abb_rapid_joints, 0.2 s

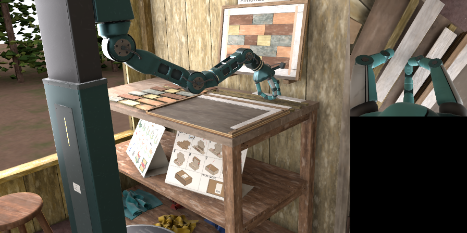R joints 21 53 61 1 -61 155, 698 -279 33, 16 -34 -93, -98 3 -18, 24, tips 0 -45 153, 7 4 146, -6 4 145. Torso joints 500. Base. Camera -708 -1062 452, 67 68 -29, 69 -72 -8
MoveAbsJ [21.4,53.3,61.0,1.1,-60.6,154.9], vmax, fine, tool0;
g_MoveTo 23.7;
Set_thumb [0.0,-45.3,153.1];
Set_index [6.7,3.9,145.5];
Set_middle [-6.4,3.7,145.5];
Set_torso [499.9];
Set_base [0.0,0.0,0.0];

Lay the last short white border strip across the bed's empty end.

MoveAbsJ [22.1,49.4,72.0,1.5,-67.9,154.5], vmax, fine, tool0;
g_MoveTo 8.6;
Set_thumb [0.0,-42.5,152.8];
Set_index [3.2,1.6,143.3];
Set_middle [-2.9,1.4,143.3];
Set_base [0.2,0.0,0.0];
